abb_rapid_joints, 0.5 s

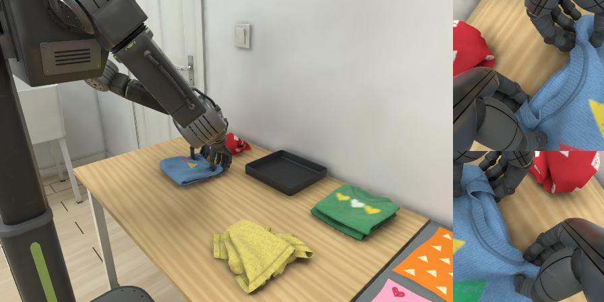R joints 32 16 -65 70 28 -54 36, 473 -35 776, -28 0 -96, 91 31 -26, 10, tips 14 32 102, 17 54 104, 4 56 104, -11 54 103, -23 56 92. L joints 37 23 -72 70 38 -48 30, 480 73 776, -28 3 -96, -88 40 27, 20, tips 13 -24 105, 18 -56 105, 3 -56 105, -11 -55 103, -24 -57 92. Torso joints 861. Base. Camera -165 -818 1311, 60 68 -42, 75 -67 -1
T_ROB_R: MoveAbsJ [31.8,16.2,-64.6,70.2,27.9,-53.8,36.0], vmax, fine, tool0;
T_ROB_R: g_MoveTo 10.3;
T_ROB_R: Set_thumb [13.7,32.3,102.0];
T_ROB_R: Set_index [17.3,54.3,104.1];
T_ROB_R: Set_middle [3.6,56.0,104.0];
T_ROB_R: Set_ring [-10.6,54.4,102.6];
T_ROB_R: Set_little [-23.0,55.9,92.1];
T_ROB_L: MoveAbsJ [37.1,22.5,-72.3,70.4,38.4,-48.3,30.1], vmax, fine, tool0;
T_ROB_L: g_MoveTo 19.7;
T_ROB_L: Set_thumb [12.7,-23.8,104.6];
T_ROB_L: Set_index [17.9,-56.0,105.5];
T_ROB_L: Set_middle [3.3,-56.2,104.9];
T_ROB_L: Set_ring [-10.7,-54.8,102.7];
T_ROB_L: Set_little [-23.5,-56.7,92.1];
Set_torso [861.5];
Set_base [0.0,0.0,0.0];

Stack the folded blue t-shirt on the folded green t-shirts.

T_ROB_R: MoveAbsJ [32.4,15.7,-64.6,69.0,30.1,-55.6,34.7], vmax, fine, tool0;
T_ROB_R: g_MoveTo 0.0;
T_ROB_R: Set_thumb [16.2,54.0,92.4];
T_ROB_R: Set_index [17.1,40.5,100.3];
T_ROB_R: Set_middle [3.6,47.9,101.8];
T_ROB_R: Set_ring [-10.6,50.8,102.6];
T_ROB_R: Set_little [-23.0,52.5,92.1];
T_ROB_L: MoveAbsJ [37.5,22.2,-72.5,69.8,40.3,-50.1,29.1], vmax, fine, tool0;
T_ROB_L: g_MoveTo 0.0;
T_ROB_L: Set_thumb [16.0,-53.2,93.0];
T_ROB_L: Set_index [16.8,-40.6,100.1];
T_ROB_L: Set_middle [3.3,-47.6,101.8];
T_ROB_L: Set_ring [-10.7,-49.7,102.5];
T_ROB_L: Set_little [-23.5,-51.5,92.0];
